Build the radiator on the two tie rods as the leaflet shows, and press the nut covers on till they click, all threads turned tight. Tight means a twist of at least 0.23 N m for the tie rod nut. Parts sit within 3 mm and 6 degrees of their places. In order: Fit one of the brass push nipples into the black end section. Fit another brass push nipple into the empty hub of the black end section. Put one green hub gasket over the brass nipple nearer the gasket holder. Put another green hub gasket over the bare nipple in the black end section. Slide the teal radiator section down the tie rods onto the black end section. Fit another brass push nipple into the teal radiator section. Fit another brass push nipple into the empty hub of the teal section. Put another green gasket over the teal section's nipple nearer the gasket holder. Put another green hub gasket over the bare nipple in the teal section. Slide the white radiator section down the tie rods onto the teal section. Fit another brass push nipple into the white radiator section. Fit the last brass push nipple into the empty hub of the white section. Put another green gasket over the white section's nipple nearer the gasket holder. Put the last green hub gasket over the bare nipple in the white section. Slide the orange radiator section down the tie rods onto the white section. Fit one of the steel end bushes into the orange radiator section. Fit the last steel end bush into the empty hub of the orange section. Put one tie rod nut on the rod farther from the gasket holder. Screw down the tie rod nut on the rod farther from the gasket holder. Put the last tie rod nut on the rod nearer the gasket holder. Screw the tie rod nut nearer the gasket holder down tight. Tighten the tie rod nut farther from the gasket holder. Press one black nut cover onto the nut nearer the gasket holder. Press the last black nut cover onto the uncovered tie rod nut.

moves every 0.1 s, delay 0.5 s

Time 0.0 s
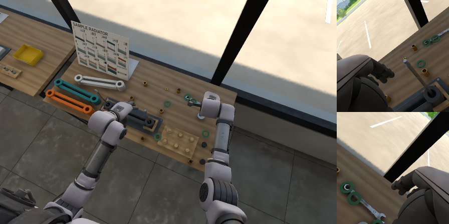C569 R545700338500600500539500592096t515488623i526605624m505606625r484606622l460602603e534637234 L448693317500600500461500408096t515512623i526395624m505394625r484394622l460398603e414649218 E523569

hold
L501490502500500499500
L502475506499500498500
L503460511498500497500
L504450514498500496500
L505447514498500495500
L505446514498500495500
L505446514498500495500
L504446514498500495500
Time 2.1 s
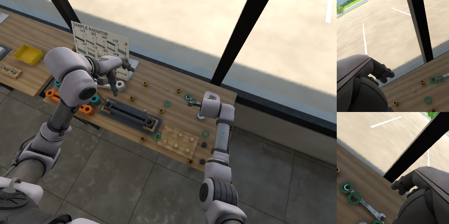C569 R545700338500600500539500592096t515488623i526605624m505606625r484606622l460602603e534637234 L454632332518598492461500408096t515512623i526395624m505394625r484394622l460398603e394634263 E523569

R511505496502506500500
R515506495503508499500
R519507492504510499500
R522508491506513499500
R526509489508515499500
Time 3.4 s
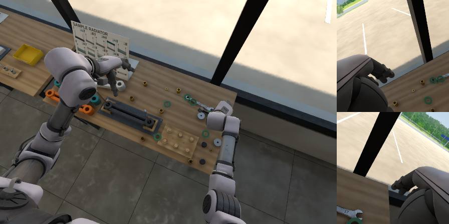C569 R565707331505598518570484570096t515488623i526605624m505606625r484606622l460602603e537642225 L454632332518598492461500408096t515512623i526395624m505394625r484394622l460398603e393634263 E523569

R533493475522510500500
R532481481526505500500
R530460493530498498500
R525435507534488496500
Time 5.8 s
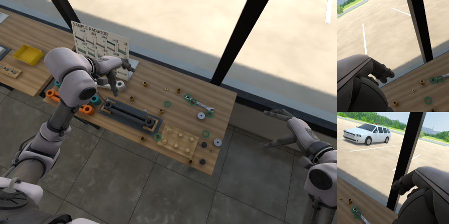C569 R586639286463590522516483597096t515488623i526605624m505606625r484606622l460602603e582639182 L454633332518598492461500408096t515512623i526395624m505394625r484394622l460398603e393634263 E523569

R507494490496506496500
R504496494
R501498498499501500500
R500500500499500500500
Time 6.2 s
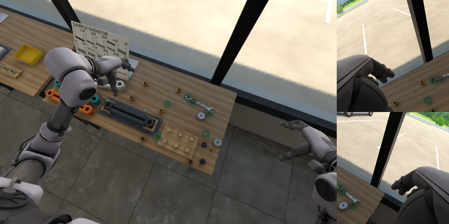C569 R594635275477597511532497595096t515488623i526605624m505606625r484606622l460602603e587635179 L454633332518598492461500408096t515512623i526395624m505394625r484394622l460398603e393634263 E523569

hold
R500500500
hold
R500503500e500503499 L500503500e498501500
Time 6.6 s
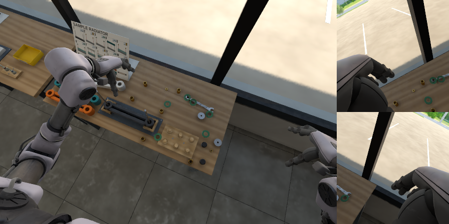C569 R597632271482598508539500592096t515488623i526605624m505606625r484606622l460602603e589633178 L454633332518598492461500408096t515512623i526395624m505394625r484394622l460398603e394634263 E523569

R500509500e500509499 L500508500e498507500
R500515500e500515500 L500515500e498514501
R500520500e500520500 L501520500e499519500
R499525500e497523499 L500525500e500523498
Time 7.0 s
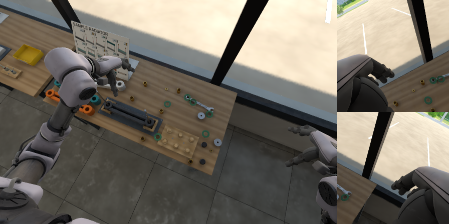C569 R597632271482598508539500592096t515488623i526605624m505606625r484606622l460602603e589634179 L454633332518598492461500408096t515512623i526395624m505394625r484394622l460398603e394634263 E523569

R500526500e497524498 L500526500500500500500e501523497
R500524500e498523499 L500524500e500522498
R500521500e500521500 L500521500e500521500
R500521500e500522500 L500522500e500522501
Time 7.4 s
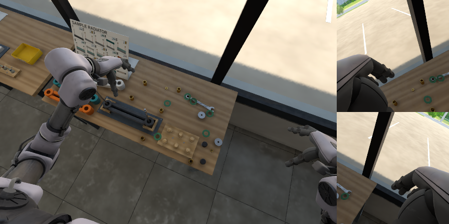C569 R597633271482598508539500592096t515488623i526605624m505606625r484606622l460602603e589633179 L454633333518598492461500408096t515512623i526395624m505394625r484394622l460398603e393633263 E523569

R500521500e500521500 L500521500e500521501
R500522500e499522500 L500522500e500521500
R500522500e499522500 L500521500e500521500
R500521500e500521500 L500521500e500521501
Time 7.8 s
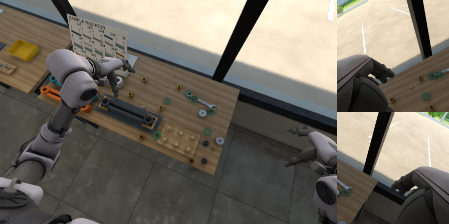C569 R597634271482598508539500592096t515488623i526605624m505606625r484606622l460602603e588635179 L454634332518598492461500408096t515512623i526395624m505394625r484394622l460398603e393635262 E523569

R500521500e501522500 L500521500e500522501
R500520500e501521500 L500521500e500521501
R500520500e500521500 L500521500e500521501
R500521500e500521500 L500521500e500521501
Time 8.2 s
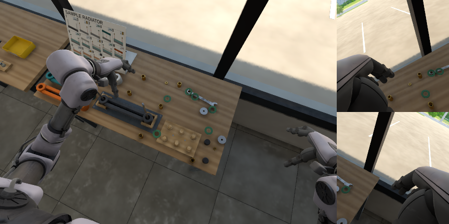C569 R597634271482598508539500592096t515488623i526605624m505606625r484606622l460602603e587634179 L454634332518598492461500408096t515512623i526395624m505394625r484394622l460398603e393634262 E523569

R500521500e500522500 L500521500e500521501
R500518500e502520501 L500518500e499520503
R500514500e504517502 L500513500e498517505
R500507500 L500506500
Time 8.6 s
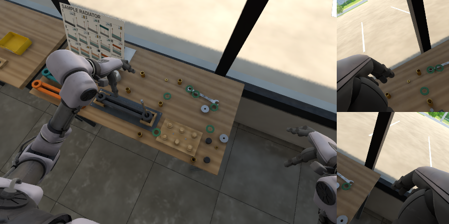C569 R597634271482598508539500592096t515488623i526605624m505606625r484606622l460602603e588634179 L454634332518598492461500408096t515512623i526395624m505394625r484394622l460398603e393634262 E523569

hold
hold
hold
hold
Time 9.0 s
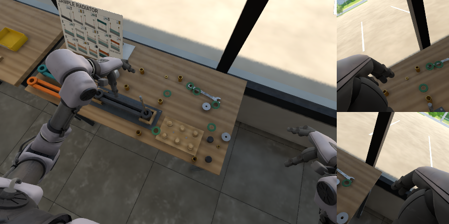C569 R597633271482598508539500592096t515488623i526605624m505606625r484606622l460602603e588633179 L454633332518598492461500408096t515512623i526395624m505394625r484394622l460398603e393634262 E523569

hold
hold
Rr501487501l501497502
R500500500r503461494l505476506
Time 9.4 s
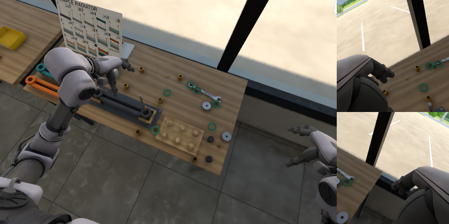C569 R597633271482598508539500592096t515488623i526605624m505606625r484606622l460602603e589634179 L454632332518598492461500408096t515512623i526395624m505394625r484394622l460398603e393634263 E523569

Rr505440468l511445493
Rr503451451l512442464
Rr501478455l506466452
Rl501493467
Rl500500490
Rt500501500i500499500m500499500r500500497l500501497
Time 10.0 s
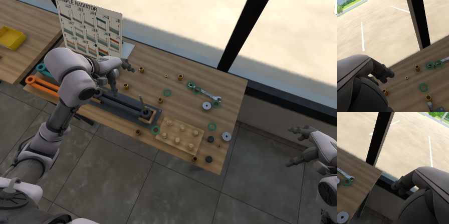C569 R597633271482598508539500592096t515488623i526605624m505606625r487575619l464584609e589634179 L454633332518598492461500408096t515512623i526395624m505394625r484394622l460398603e393634263 E523569

R505509501501499501500t500504501i500496501m500496500
R512521502501497502500t500507501i499493501m500493500
R519534502501495504500t500509501i499491501m500490500l500500499
R522541503502495505500t500510500i499491500m500489500
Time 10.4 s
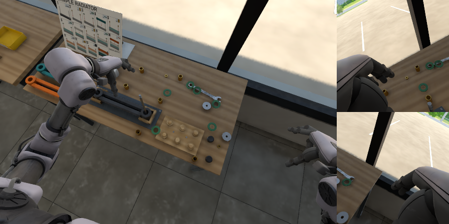C569 R597633271482598508539500592096t515488623i526605624m505606625r489540567l473537562e589634179 L454633332518598492461500408096t515512623i526395624m505394625r484394622l460398603e393634263 E523569

R524544503502495505500t500510500i499491500m500489500
R525545503502494505500t500510500i499490500m500490500
R526546503502494505500t500511500i499490500m500490500
R526545503502494505500t500511500i499490500m500490500
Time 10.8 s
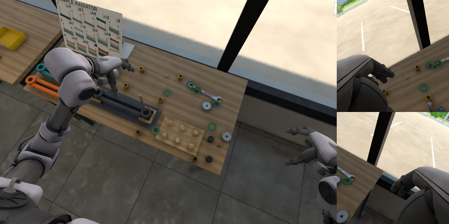C569 R600638272480598508536500593091t515494624i525599626m505601625r489540566l473538560e590632176 L454633332518598492461500408096t515512623i526395624m505394625r484394622l460398603e393634263 E523569

R522540503502494504500t500511500i499490500m500489500
R517532503502496503500t500509499i500496499m500495499
R511521502501498502500t500498500i500499500m500499500
Rt500498500i500498500m500499500
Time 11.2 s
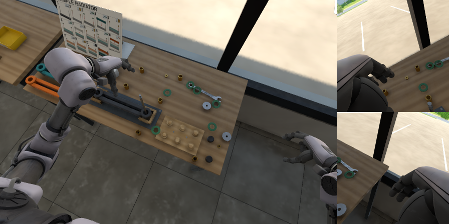C569 R609656273471596508528501596065t515506624i524586626m505587625r489540566l473538560e592629170 L454633332518598492461500408096t515512623i526395624m505394625r484394622l460398603e393634263 E523569

R501501500t500503500i500498500
R500500500500500499500t502528494i499487498m500488497r500501498l500500498
R500500500t500501500i500499500m500499500r500500501l500499500
Rt499494501r500500501l500500501
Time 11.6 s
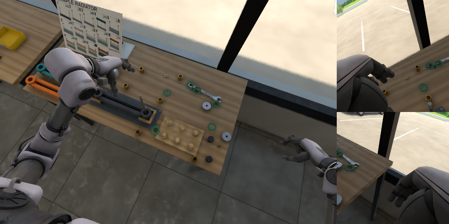C569 R618672274465593508521500598042t515519624i523576625m505576625r489540566l473538560e591631175 L454633332518598492461500408096t515512623i526395624m505394625r484394622l460398603e393634263 E523569

Rl500500501 B500503501
B501509505
Ri500501500 B501517510
B502525514
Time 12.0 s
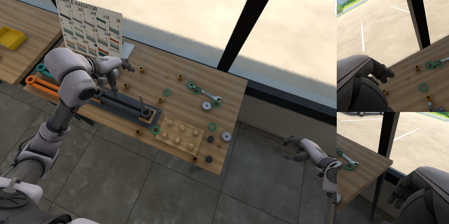C569 R618673275465593508521500598022t516532622i522569625m505569624r489540565l473537559e591632176 L454633332518598492461500408096t515512623i526395624m505394625r484394622l460398603e393634263 E523569

B502533518
B503542523
B503548527
B503554530
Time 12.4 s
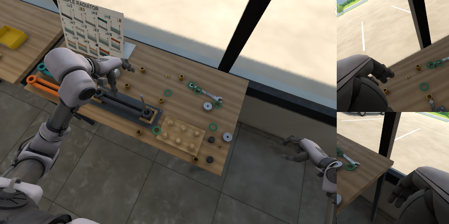C569 R618672274465593508521500598039t515520624i523574625m505574625r489540566l473537560e592632175 L454633332518598492461500408096t515512623i526395624m505394625r484394622l460398603e394634263 E523569

B503560533
B503564535
B503568538
B503570539
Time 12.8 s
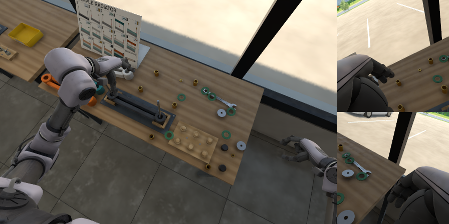C569 R618672274465593508521500598040t515520624i523574625m505574625r489540566l473537560e593632174 L454633332518598492461500408096t515512623i526395624m505394625r484394622l460398603e396634262 E523569

B503573541
B503574541
B503573541
B503574541
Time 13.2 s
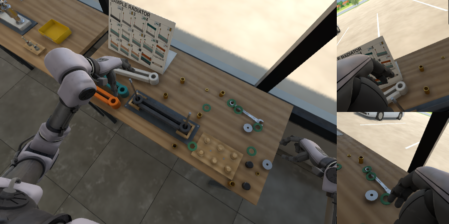C569 R618672275465593508521500598040t515520624i523574625m505574625r489540566l473537560e594632173 L454633332518598492461500408096t515512623i526395624m505394625r484394622l460398603e397634262 E523569

B503571540
B503570539
B504566537
B504561534
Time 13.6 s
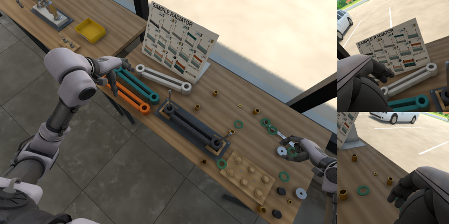C569 R618672275465594507521500598040t515520624i523574625m505574625r489540566l473537560e594632172 L454633332518598492461500408096t515512623i526395624m505394625r484394622l460398603e397634262 E523569

B503556531
B502550527
B502543524
B502535520
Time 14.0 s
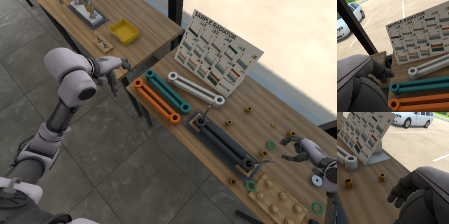C569 R618673275465593508521500598040t515520624i523574625m505574625r489540566l473537560e594632173 L454633333518598492461500408096t515512623i526395624m505394625r484394622l460398603e397634262 E523569

B502528516
B502520511
B501511506
hold
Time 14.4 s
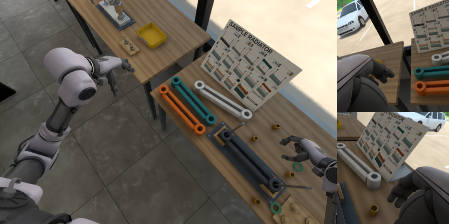C569 R618673275465593507521500598040t515520624i523574625m505574625r489540566l473537560e591632176 L454632333518598492461500408096t515512623i526395624m505394625r484394622l460398603e393634263 E523569

hold
hold
hold
hold
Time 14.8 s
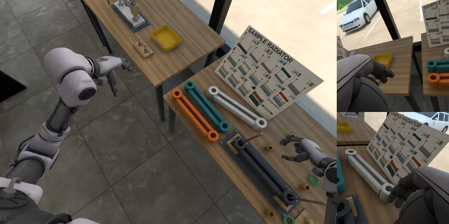C568 R618673275465593508521500598040t515520624i523574625m505574625r489540566l473537560e592632175 L454632333518598492461500408096t515512623i526395624m505394625r484394622l460398603e394634263 E523569

R504513500500499501500
R509527501500498502500
R513539502501497503500
R515542502501496503500
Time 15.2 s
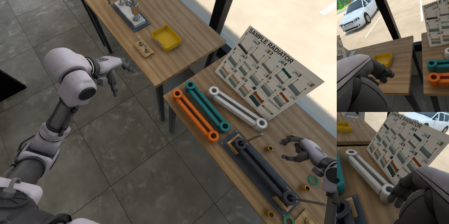C569 R618672275465593508521500598040t515520624i523574625m505574625r489540566l473537560e591632176 L454633332518598492461500408096t515512623i526395624m505394625r484394622l460398603e393634263 E523569

R515539500500496502500
R511530501500497501500
R505517500
R502507500500500500500
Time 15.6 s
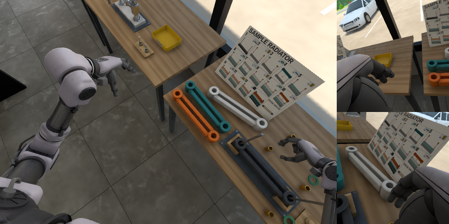C569 R620680275463593507519500598040t515520624i523574625m505574625r489540566l473537560e590633179 L454633332518598492461500408096t515512623i526395624m505394625r484394622l460398603e393634263 E523569

hold
hold
R501507509
R502516517
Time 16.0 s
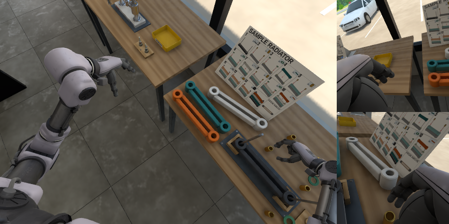C569 R625694275460591506514500599040t515520624i523574625m505574625r489540566l473537560e589634190 L454633332518598492461500408096t515512623i526395624m505394625r484394622l460398603e393634263 E523569

R501521520
R501523515
R501523507
R500518503
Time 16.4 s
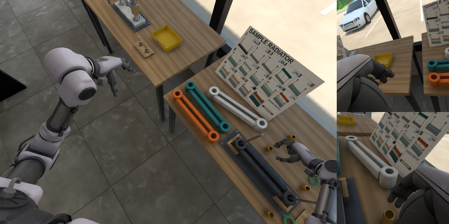C569 R626695275460591506514500599040t515520624i523574625m505574625r489540566l473537560e589634191 L454633332518598492461500408096t515512623i526395624m505394625r484394622l460398603e393634263 E523569

R500511501
R500504500
hold
Rt500502500i500498500m500499500
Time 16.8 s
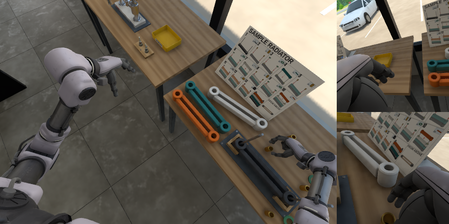C569 R626705282459591506514500599040t515520624i523574625m505574625r489540566l473537560e588632206 L454633332518598492461500408096t515512623i526395624m505394625r484394622l460398603e393634263 E523569

Rt500505500i500495500m500495500
Ri500495500
Rt500504500i500495500m500495500
Rt500504500i500495500m500495500
Rt500504500i500495500m500496500
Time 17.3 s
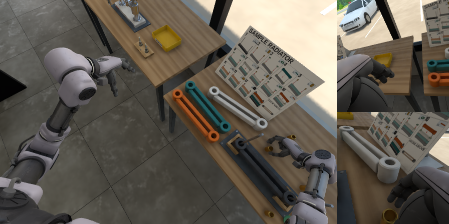C569 R626708283460591506514500599040t515520624i523574625m505574625r489540566l473537560e588631209 L454633332518598492461500408096t515512623i526395624m505394625r484394622l460398603e393634263 E523569

Rt500504500i499495500m500495500
Rt500504500i499495500m500495500
Rt500499500m500495500
Rt500502499i500498499m500500499
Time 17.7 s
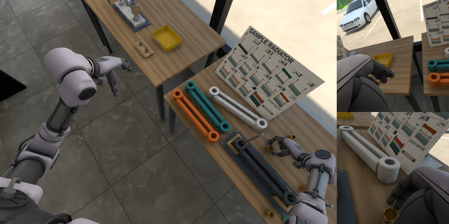C569 R626708282460591506514500599030t515524624i522569625m505569625r489540566l473537560e588631209 L454633332518598492461500408096t515512623i526395624m505394625r484394622l460398603e393634263 E523569

Rt501509498i500496499m500499499r500500498l500500499
Rt502515496i500495498m500497498r500500497l500500497
R500499500i500494498m500495498r500500497
R500492500t501512497i499493498r500500497l500500497
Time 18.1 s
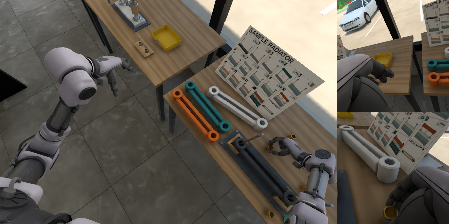C569 R626708282460591506514500599021t515527625i522564626m505563625r489540566l473537560e588631209 L454633332518598492461500408096t515512623i526395624m505394625r484394622l460398603e393634263 E523569

R500484500i499492498r500500497
R499472500t501509498i499493498m500496499r500500497l500500498
R495462500t501510498r500500497l500500498
R488456499t502512497i499493498m500495498r500501497l500501498
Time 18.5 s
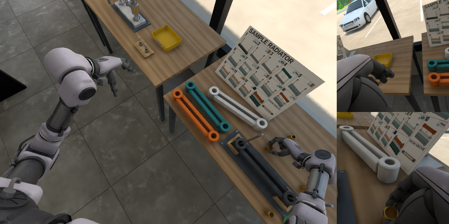C569 R626708282460591506514500599019t515529624i522563626m505563625r489540564l473537558e588631209 L454633332518598492461500408096t515512623i526395624m505394625r484394622l460398603e393634263 E523569

R480454499t502513497i499492498r500501497l500501498
R474453499t502514496m500494498l500501498
R473453500r500501499
R472453500l500501499
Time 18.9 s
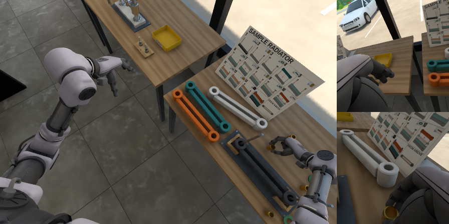C569 R626701283460591506514500599019t515529624i522563626m505562625r489540561l473537555e587633204 L454633332518598492461500408096t515512623i526395624m505394625r484394622l460398603e393634263 E523569

R473453500i499491497r500501499l500501499
R473453500
R473453500
R473454499
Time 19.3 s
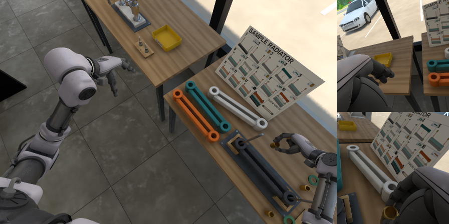C569 R618680282461592506514500599018t515529624i522563626m505562625r488541557l473539552e587635188 L454633332518598492461500408096t515512623i526395624m505394625r484394622l460398603e393634263 E523569

R473455499
R476460500
R482468500
R490481500
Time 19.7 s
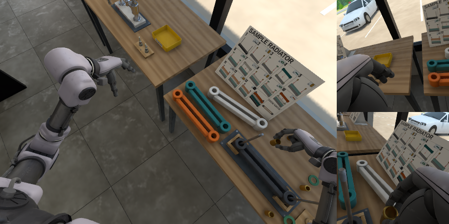C569 R608663282461592506514500599018t515529624i522563626m505562625r488542556l472540551e588634183 L454633332518598492461500408096t515512623i526395624m505394625r484394622l460398603e393634263 E523569

hold
hold
hold
R490500507501500498500
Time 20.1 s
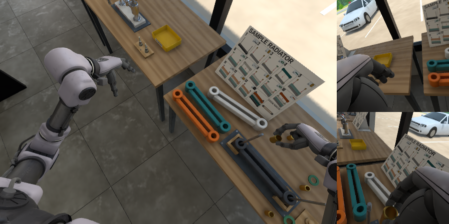C569 R597645281461592506515500599018t515529624i522563626m505562625r488542556l472540551e590633182 L454633332518598492461500408096t515512623i526395624m505394625r484394622l460398603e393634263 E523569

R480502513502500496500
R479508514
R487516509501500498500
R496527503500500498500
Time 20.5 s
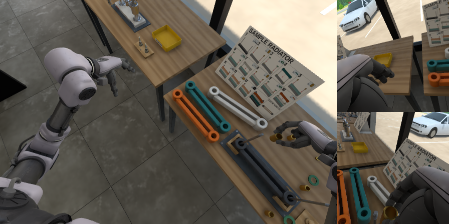C569 R594640281460591506514500599018t515529624i522563626m505562625r488542556l472540551e591632183 L454633332518598492461500408096t515512623i526395624m505394625r484394622l460398603e393634263 E523569

R498537500
R499546500
R500550500
R500552500
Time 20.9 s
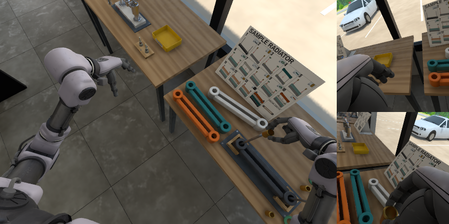C569 R588643286463593508514497599018t515529624i522563626m505562625r488542556l472540551e581639190 L454632333518598492461500408096t515512623i526395624m505394625r484394622l460398603e393634263 E523569

R500553499
R500553499
R501551500
R501542500
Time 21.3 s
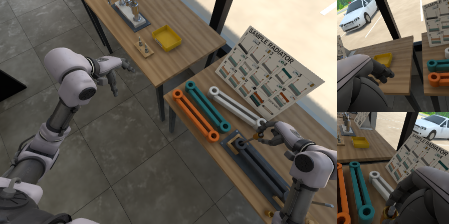C569 R587661286464593507514497599018t515529624i522563626m505562625r488542556l472540551e570645189 L454633332518598492461500408096t515512623i526395624m505394625r484394622l460398603e393634263 E523569

R500532500
R500520500
R500514500
R500511500t501509498i500494498m500497499r500501500l500501500
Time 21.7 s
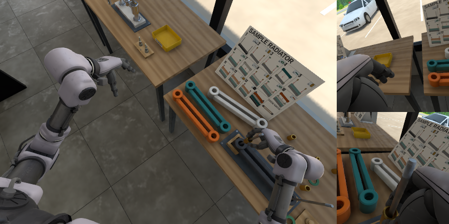C569 R587681286464593507514497599018t515529624i522563626m505562625r488542556l472540551e564647188 L454633332518598492461500408096t515512623i526395624m505394625r484394622l460398603e393634263 E523569

R500510500
R500506501
hold
Rt501511497i499493498m500496498
